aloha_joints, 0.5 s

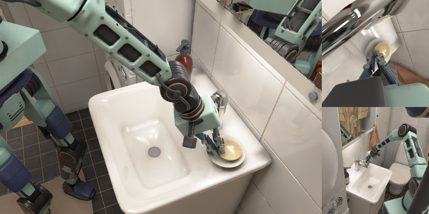R joints 15 59 27 88 -41 15 -82, 700 88 885, 42 19 -89, 80 37 46, 6. Torso joints 438. Camera 728 -377 1520, -27 63 -73, 92 39 0
[0.261, 1.029, 0.476, 1.528, -0.714, 0.261, -1.437, 0.05, 0.438]

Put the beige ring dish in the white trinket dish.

[0.277, 1.032, 0.497, 1.521, -0.707, 0.284, -1.452, 0.15, 0.438]
